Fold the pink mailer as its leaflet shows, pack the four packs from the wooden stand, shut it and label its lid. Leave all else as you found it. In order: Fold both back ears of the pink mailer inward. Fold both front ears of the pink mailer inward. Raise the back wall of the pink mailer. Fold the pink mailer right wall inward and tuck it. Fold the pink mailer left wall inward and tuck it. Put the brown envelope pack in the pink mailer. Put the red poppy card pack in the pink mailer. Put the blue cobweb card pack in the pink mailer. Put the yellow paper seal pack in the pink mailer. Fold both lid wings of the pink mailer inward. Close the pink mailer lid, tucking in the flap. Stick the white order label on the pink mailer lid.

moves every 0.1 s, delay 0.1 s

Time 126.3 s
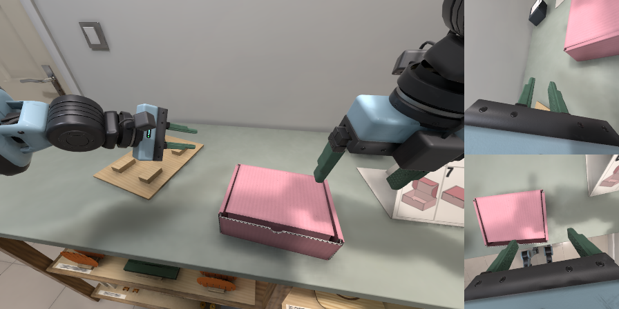C537 R548548294502598520599500488099e616509254 L475557340571546553486583446028e373522268

B501489492
B501482488
B502476484
B502472481
B502469478
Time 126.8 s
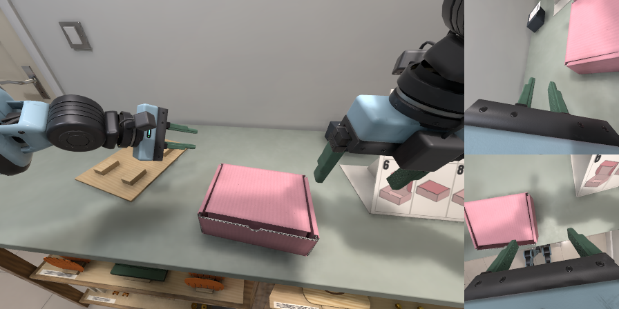C537 R548548294502598520599500488099e614509255 L475557340571546553486583446028e371522267

B502467477
R501500499 B502465476
B502466476
B502468478
B502472480
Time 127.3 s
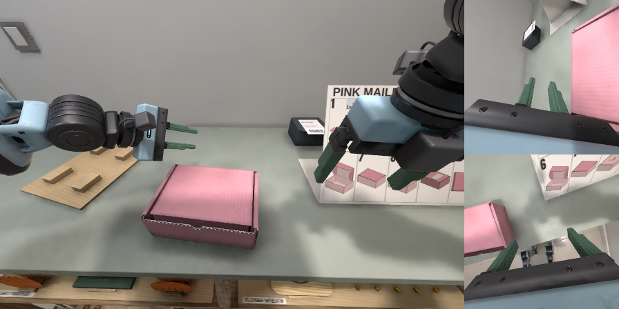C537 R548548294502598520599500488099e614509255 L475557340571547553486583446028e370522267

B501476483
B501482487
B501488492
B501494496
hold
